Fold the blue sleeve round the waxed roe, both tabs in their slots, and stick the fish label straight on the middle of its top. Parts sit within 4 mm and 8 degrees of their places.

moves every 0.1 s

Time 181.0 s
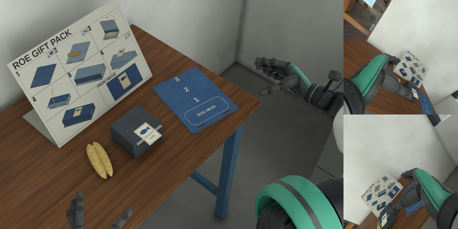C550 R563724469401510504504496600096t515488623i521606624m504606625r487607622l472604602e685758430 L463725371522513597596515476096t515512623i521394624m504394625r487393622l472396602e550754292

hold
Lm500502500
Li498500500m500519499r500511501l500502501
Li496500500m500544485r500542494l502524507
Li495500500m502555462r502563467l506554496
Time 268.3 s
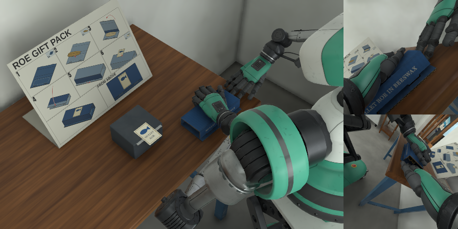C550 R567792513485598491425482436030t555604574i527642598m504655600r482645597l460623585e655712499 L533786495475583550537555425000t565404580i523421605m505416611r486422606l469432591e505756382

hold
Ri501498500m495469524 Li500501500l500500499
Ri501502496 L499503501
Ri501501499 L499504502t500501501
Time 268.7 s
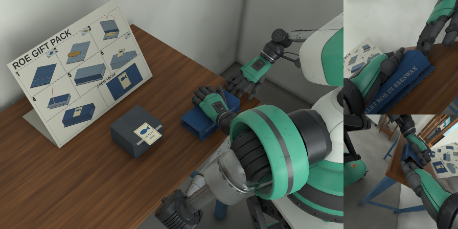C550 R567792513485598491425483437031t555604574i527643595m504656599r482645597l460623585e655712499 L533787495475583550537555425000t564403579i523420605m505416611r486422606l468432591e505756382

Ri501504495 L499505502501500500500
Ri500501500 L499506501t501501501
Ri499500502 L499506501502500501500
Ri499497505 L498507502504500503500
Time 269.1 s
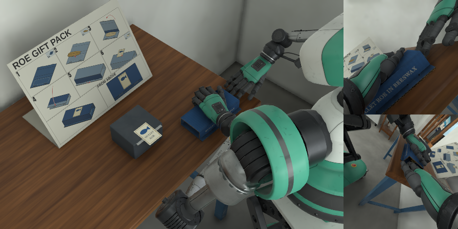C550 R568792513485598491425483437032t555604574i527645594m504656599r482645597l460623585e655712499 L533787496475582552537558427000t564404580i523421605m505416611r486422606l468432591e505756382

Li499500500
Ri500499502 L499508501t501502501l500500501
Ri500499502
Ri499498503 Li500499500
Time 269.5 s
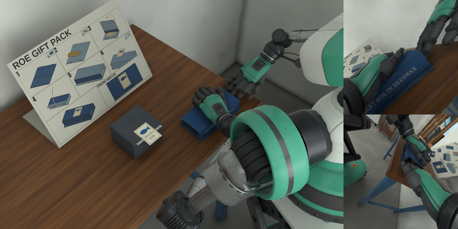C550 R568792513485598491425483437032t555604574i527645595m504656599r482645597l460623585e655712499 L533787496475581553537559428000t562403579i522421605m505416611r486422606l468432592e505757382

Lt504503501i501499500
R502510502i499497503 Ll500500499
R501505503 Lt505503501
R501500503 Lt505503501
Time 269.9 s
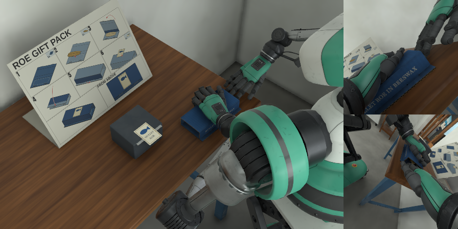C550 R567791513487599492424484436029t555604574i526643598m503653602r482645597l460623585e655711500 L533787496475581553537559428000t564404580i523420605m505416611r486422606l468432591e505757382

R502496504m496471522 Lt505503501
R505495507i500501499
R508495512m497477517
R514498518m499481513e501490501
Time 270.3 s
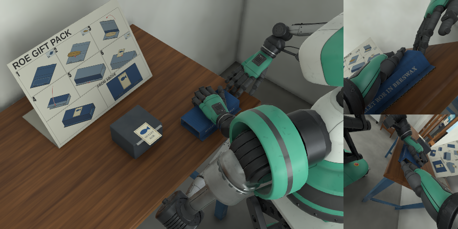C550 R569787515490599494423488437022t555604574i526643597m500638616r482645597l460623585e656708500 L533787496475581553537559428000t566405580i523420605m505416611r486422606l468432591e505757382

R518499522m500493505e502492501 L498507501
R520493524m500496503 L498504501t501502501
R520484524m501499501 L498500502499500502500
R518473524m501503498 L496496503496500500500t500502501
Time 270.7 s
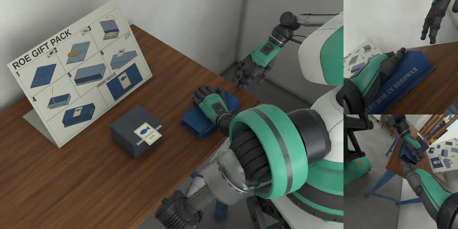C550 R577782525492600495423491437021t555604574i526643597m500635618r482645597l460623585e659705500 L532787496476582552536558427000t566406580i523420605m505416611r486422606l468432591e505756381

R517469522m504513489 L495492504494499498500
R514474517m504515487 L494483505493499497500t499500500
R509483511m503512489 L495475505493500497500t499498499
R505493505m501507493 L495468505493500497500t499498499e490492515
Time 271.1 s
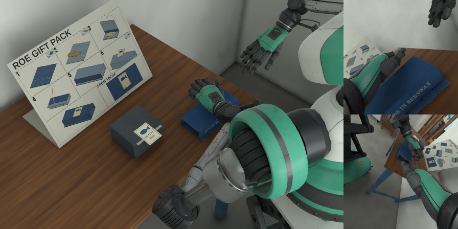C550 R582773531493600495423491437028t555604574i526643597m504650605r482645597l460623585e662701500 L530781498478587545539550422000t566406580i523420605m505416611r486422606l468432591e503755385

L495463505494500497500
R500500500 L496468504495500498500t499499500
L498479503497500498500
L499489501498500499500
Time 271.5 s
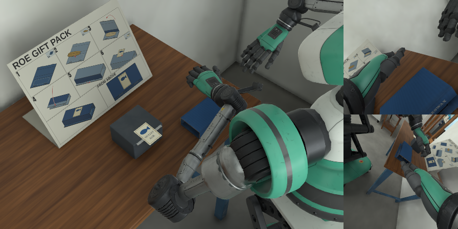C550 R583772531493600495423492437030t555604574i526643597m504653602r482645597l460623585e662701500 L529768499482591538540543419000t564404580i523420605m505416611r486422606l468432591e500753391

R500500500 L499496500
hold
hold
hold
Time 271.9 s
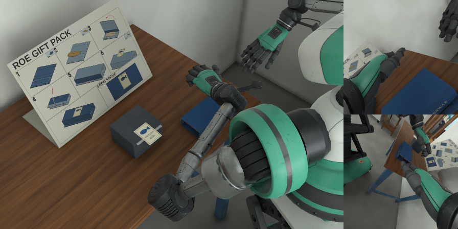C550 R583772532493600495423492437030t555604574i526643597m504653602r482645597l460623585e662701500 L528768499481591538540542419000t564404580i523420605m505416611r486422606l468432591e500752391

hold
L501500499
L501499499
L501499499
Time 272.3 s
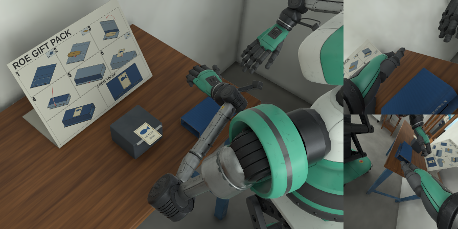C550 R583772531493600495423492437030t555604574i526643597m504653602r482645597l460623585e662701500 L529768499481591538540542419000t564404580i523420605m505416611r486422606l468432591e500753391

hold
hold
hold
B492501509
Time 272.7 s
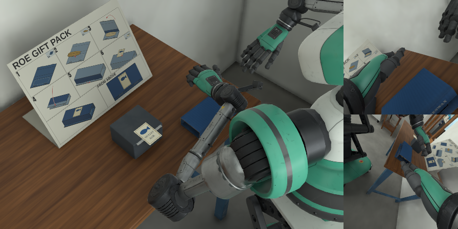C550 R583772531493600495423492437030t555604574i526643597m504653602r482645597l460623585e662701500 L529768499481591538540542419000t564404580i523420605m505416611r486422606l468432591e500753391

B478501524
R500498497500500500500 B462501541
B452502551
B448502554
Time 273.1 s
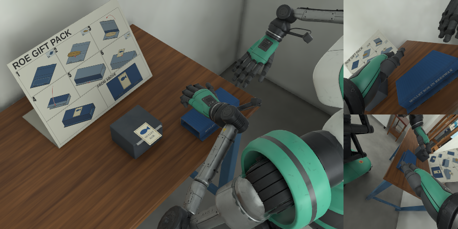C550 R572772513494600494431491428030t555604574i526643597m504653602r482645597l460623585e656701493 L523767474477591535550542424000t564404580i523420605m505416611r486422606l468432591e507753368

B454502549
B466501537
B483501520
hold
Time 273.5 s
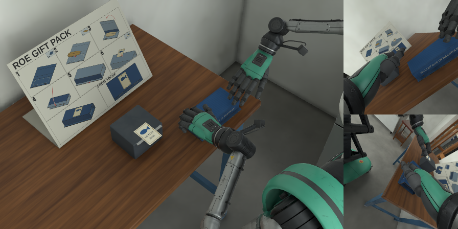C550 R567772498494600494438492422030t555604574i526643597m504653602r482645597l460623585e650701485 L521767455474590533556543429000t564404580i523420605m505416611r486422606l468432591e516753345

hold
L498501502500500500500
hold
hold
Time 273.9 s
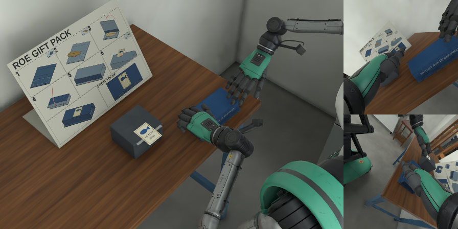C550 R566772499495600493438491422030t555604574i526643597m504653602r482645597l460623585e650701485 L521768456474591533556542429000t564404580i523420605m505416611r486422606l468432591e516753345

hold
hold
hold
Lt505506504i500498505m500500501
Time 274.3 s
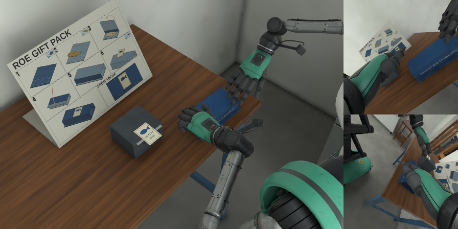C550 R566773499494600493438491422030t555604574i526643597m504653602r482645597l460623585e650701485 L521768456474591533556542429000t564404580i523420605m505416611r486422606l468432591e516753344

Lt512531520i500492514m500496505r501508497l500502500
Lt500562537i500482518m501491509r502525486l503513495
Lt466585540i501476512m501485511r503534475l507524484
Lt446577524i500485505m501486508r502527467l509525474
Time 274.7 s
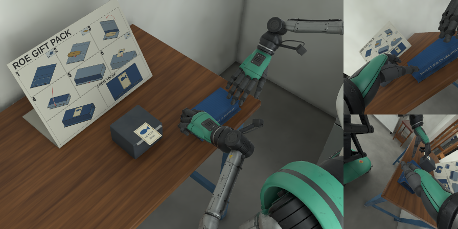C550 R566772499494600493438491422030t555604574i526643597m504653602r482645597l460623585e650701485 L521768456474591533556542429063t555477623i524395624m505402622r488452587l471452580e516753345

Lm501491504r502513475l509515476
Lt478524497m501494502
Lt489509497r500501495l502501494
Lt493504499r500501498l501500498
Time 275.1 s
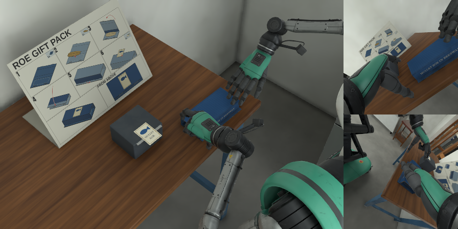C550 R566772499494600493438491422030t555604574i526643597m504653602r482645597l460623585e650701485 L521768456474591533556542429096t520511623i523394624m506394625r490459567l478461561e516753345

hold
hold
L496499497502499502500t499498500i500505501m500502500
L491498493504499504500t499493501i500510501m500508500
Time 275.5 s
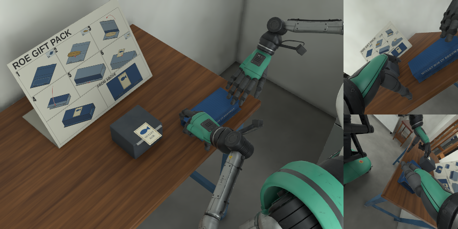C550 R566772499494600493438491422030t555604574i526643597m504653602r482645597l460623585e650701485 L520767456472589535556545430096t515512623i523398625m506395625r490460566l479461560e516752344

L482497487508498507500t500487502i500514501m500512500
L473496482511496510500t500486501i500512500m500512500
L464495477515495514500i500512500m500512500
L460494474517495516500i500511500m500512500e494482461
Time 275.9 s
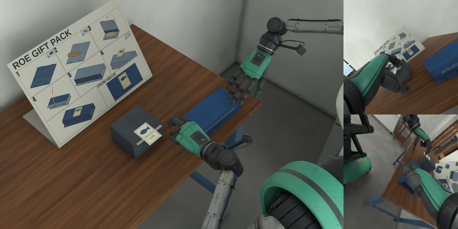C550 R566772499494600493438491422030t555604574i526643597m504653602r482645597l460623585e650701485 L507765448457577547551564443069t515496625i523414625m506411625r490460566l479461560e514749332

L463495475516495515500t500497498i500512500m500512500e495482468
L468496479514496513500t500491500i500512500m500512500e497486477
L478497486510497510500t500487500i500512500m500512500e499492486
L486498491506498506500t500488500i500511500m500512500
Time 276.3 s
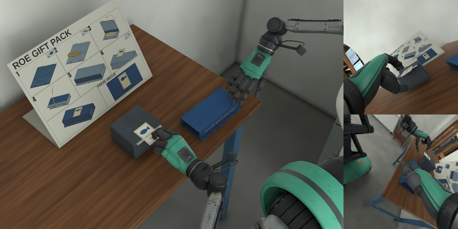C550 R566772499494600493438491422030t555604574i526643597m504653602r482645597l460623585e650701485 L495763441443559557542581458044t515486624i523429626m506426625r490460566l479461560e512742321

L493499496503498503500t500489500i500506500m500510500
Lt500490500i500504500m500505500
Lt500490500m500503500
Lt500494499i500505499m500505499r500500499l500500499
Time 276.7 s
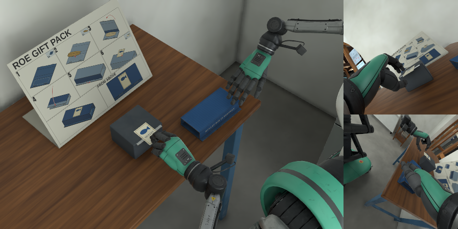C550 R566772499494600493438491422030t555604574i526643597m504653602r482645597l460623585e650701485 L494763441442558557541582460025t515474624i523435626m506434625r490460566l479461560e512742320

Lt500499500i501500500m500501500
Lt500498500i500501500m500501500
L500499499t501488497i499504498m500504498r500500498l501500498
Lt500498500i500499500m500499500r500500501l501500500
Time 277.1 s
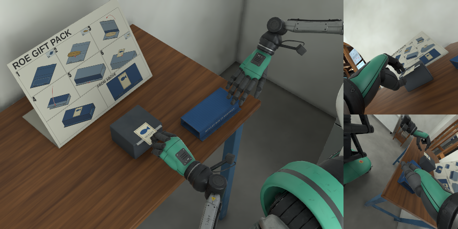C550 R566772499494600493438491422030t555604574i526643597m504653602r482645597l460623585e650701485 L493763440441558557541582460014t516467623i523439624m506438624r490460565l479461558e512742320

Lr500500501
hold
Ll500500501
hold
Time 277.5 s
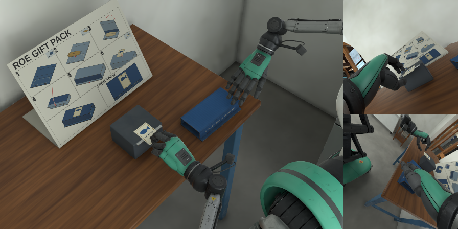C550 R566772499494600493438491422030t555604574i526643597m504653602r482645597l460623585e650701485 L493763440441558557541582460021t515471624i524435625m506435625r490460566l479461560e512742320

L500500502
L500501506500501500500t500501500
L498502510
L496502513500501500500
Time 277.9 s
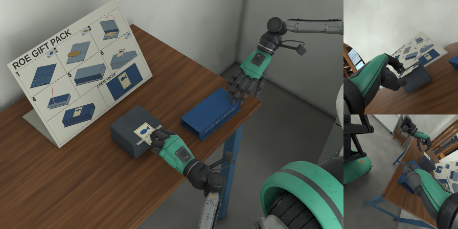C550 R566772499494600493438491422030t555604574i526643597m504653602r482645597l460623585e650701485 L493763443442558558541582459022t515472624i524435625m506435625r490460566l479461560e512743322

L494502513
L493502511
L493502509
L494501507
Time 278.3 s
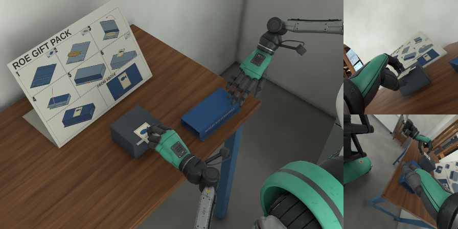C550 R566772499494600493438491422030t555604574i526643597m504653602r482645597l460623585e650701485 L490765448442558558541582459022t515472624i524435625m506435625r490460566l479461560e513746326

L495501504
L498500502
hold
hold
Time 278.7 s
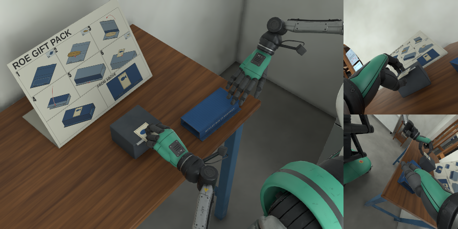C550 R566772499494600493438491422030t555604574i526643597m504653602r482645597l460623585e650701485 L489765449442558558541582459022t515472624i524435625m506435625r490460566l479461560e513746327

hold
Lt500496500i500505500m500504500
hold
Lt500496500i500505500m500505500
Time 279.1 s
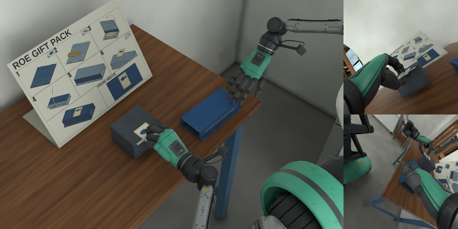C550 R566772499494600493438491422030t555604574i526643597m504653602r482645597l460623585e650701485 L489765449442558558541582459015t515469624i524439625m506438625r490460566l479461560e513746327

Lt500496500i500505500m500505500
Li500505500m500505500
Lt500497500i500506500m500505500
Lt500496500i500506500m500505500
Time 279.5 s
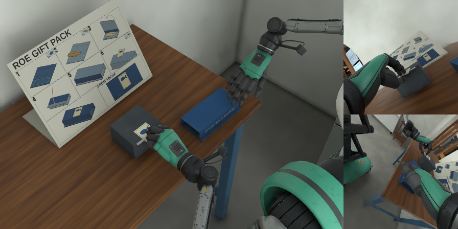C550 R566772499494600493438491422030t555604574i526643597m504653602r482645597l460623585e650701485 L489765449442558558541582459005t515465624i524445626m506444625r490460566l479461560e513746327

Li500505500m500505500
Lt500496500i500501499m500502500
Lt500495500m500500499
Lt500497500
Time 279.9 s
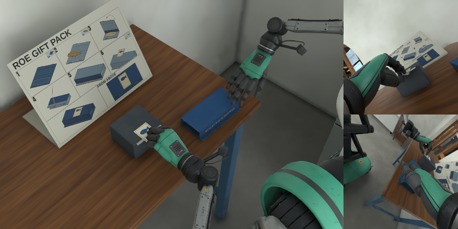C550 R567772499494600493438491422030t555604574i526643597m504653602r482645597l460623585e650701485 L490764449442557558541582459001t515462625i524446625m507445626r490460566l479461560e513746327

Lt501496498i499506499m499505498r500500499l500500499
Lt501492497i498509498m499508497r500500497l500500497
Lt501488495i497510497m499509496l501500497
L500498499r500500497
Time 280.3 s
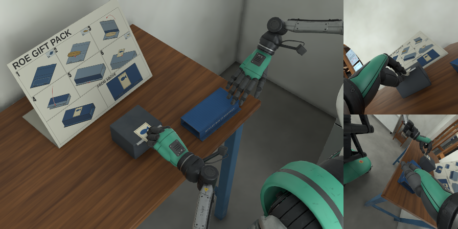C550 R567772499494600493438491422030t555604574i526643597m504653602r482645597l460623585e650701485 L489764449442557558540582459000t515460623i524448626m506447625r490460563l479461557e513746327

L501493498m500507497r500500497l501499498
L501486498l501500498
L502479497r500500497l500500498
L503476498r500500497l500500498e493492499
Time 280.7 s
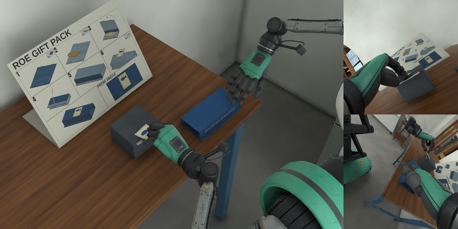C550 R566772499494600493438491422030t555604574i526643597m504653602r482645597l460623585e650701485 L490758448442558558541582459000t515459623i523449626m507449625r490460560l479460555e512745326

L505476500e493493501
L512483507501500499500r500499497l500499498
L522492517501500498500
L531497524502500499500
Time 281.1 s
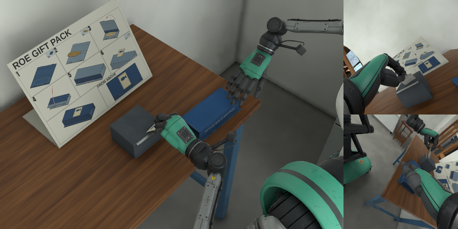C550 R566772499494600493438491422030t555604574i526643597m504653602r482645597l460623585e650701485 L495752451443558558542581460000t515459623i523449626m507449625r490460557l479460552e512746330

L537493526504500500500r500499499l500499499
R501497501 L539488526505500502500e518521533
R501492503 L539484525506499504500e518518535
R502485508500502500500 L537491526504498504500r499498499l500499499e521517536
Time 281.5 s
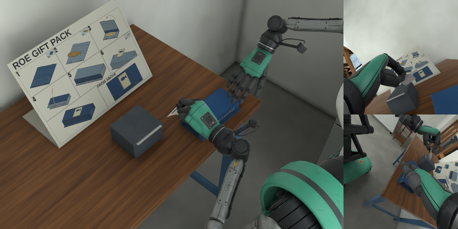C550 R567770500494600493438491422030t555604574i526643597m504653602r482645597l460623585e650701485 L512747463440551562540586467000t515459623i523449626m507449625r490459557l478459552e520755343

R504477515500503499500 L534503529e524515537
R505483525501505498500 L532513531499500500500e524511535
R504500535502508498500 L531519531497501499500e522508532
R503515539502509498500 L530522529495502498500
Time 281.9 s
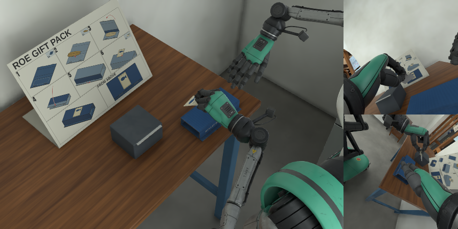C550 R569767512496600495431494428030t555604574i526643597m504653602r482645597l460623585e649699485 L526753476440553560540585465000t515459623i523449626m507449625r490457556l478458551e530761358

R502519537501506499500 L528520526495503498500
R502513530500503501500 L523516520496502498500
R503506520499500502500 L516510513497502499500
R503500511499499502500 L510505507
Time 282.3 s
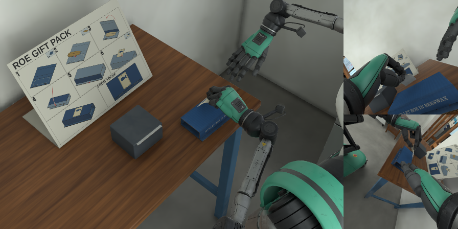C550 R570772523494600494428492431030t555604574i526643597m504653602r482645597l460623585e638705484 L534759483442557559540582459000t515459623i523449626m507449625r490457556l478458551e537762366

hold
hold
hold
hold
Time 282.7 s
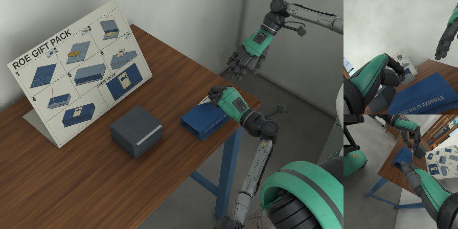C550 R570771524494600494429491431030t555604574i526643597m504653602r482645597l460623585e637706483 L535759483443557559540582459000t515459623i523449626m507449625r490457556l478458551e537762367

L500503501499503501500
L500507501498506501500
L501510499498506501500
L503511497499505501500
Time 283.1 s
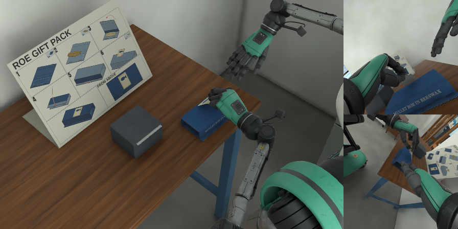C550 R570771524494600494429492431030t555604574i526643597m504653602r482645597l460623585e637705483 L535762484446558561536582455000t515459623i523449626m507449625r490457556l478458551e535762365

L505511496
L505511496
L504511496
L503511496
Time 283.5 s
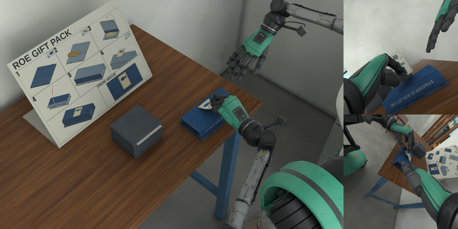C550 R570771524494600494429491431030t555604574i526643597m504653602r482645597l460623585e637705483 L537767482447557562535582454000t515459623i523449626m507449625r490457556l478458551e535762363

L503510497e499500499
L502508498
R500500500
hold
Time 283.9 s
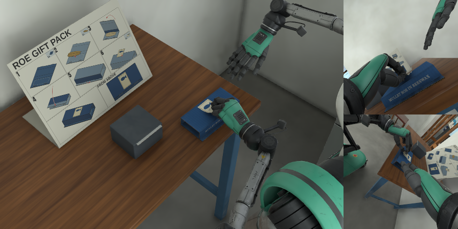C550 R570771524494600494429492431030t555604574i526643597m504653602r482645597l460623585e637706483 L538770481447557562535582454000t515459623i523449626m507449625r490457556l478458551e535762362

hold
hold
R496500496
R491501492
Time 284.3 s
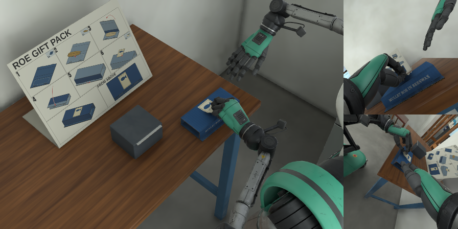C550 R569772523494600494429491431030t555604574i526643597m504653602r482645597l460623585e637706483 L538770481447558562535582454000t515459623i523449626m507449625r490457556l478458551e535762362

R484502487
R478503483 L500500499
R475504480500499500500
R474504480
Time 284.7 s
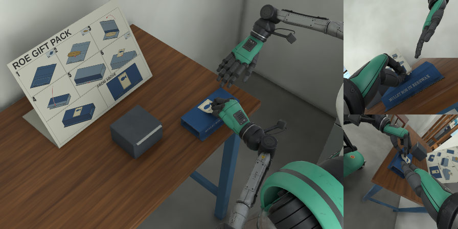C550 R560773516494600494429492430030t555604574i526643597m504653602r482645597l460623585e635706483 L538770481447558562535582454000t515459623i523449626m507449625r490457556l478458551e535762362

R474504480
R475504480
R476505480500499501500e488500496
R479506482
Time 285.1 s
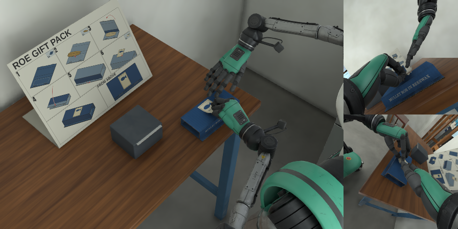C550 R550775508494600494429491430030t555604574i526643597m504653602r482645597l460623585e630707481 L538770481447558562535582454000t515459623i523449626m507449625r490457556l478458551e535762362

R485508487
R492511492
R497512496 Lt502490497m499504498
R499512498
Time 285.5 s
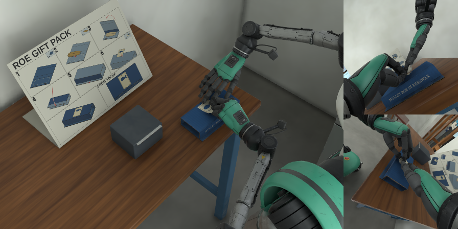C550 R546779504494600494430491430030t555604574i526643597m504653602r482645597l460623585e627709480 L538770481447558562535582454000t515459623i523449626m506449625r490457556l478458551e535762362

R500511499
R500509500
R501511500
R501511499i501499502m500497503
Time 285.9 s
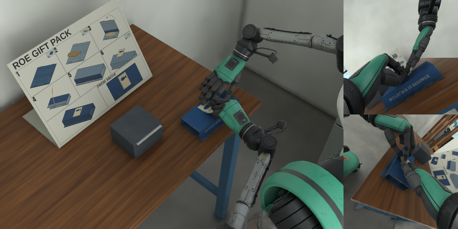C550 R546782504492599492430489430033t555604574i526646594m505657597r482645597l460623585e626712479 L538770481447558562535582454000t515459624i523449626m506449625r490457556l478458551e535762362

R500509499 L499498501
Rm500496505 L498496502
Ri501497504m499497505 L497495503
Rm499496505 L497495503
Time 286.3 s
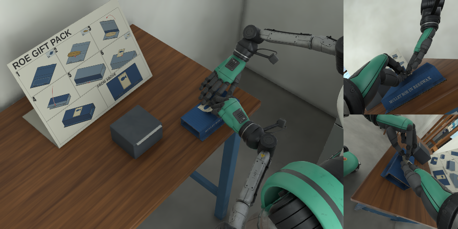C550 R546783504491599491430487430034t555604574i526647593m505658597r482645597l460623585e626713478 L537769482447558562535582454000t514459624i523449625m506449625r490457556l478458551e535762363

Rm499494508
Ri502496504
Ri503496504m499492509
Rm498491510
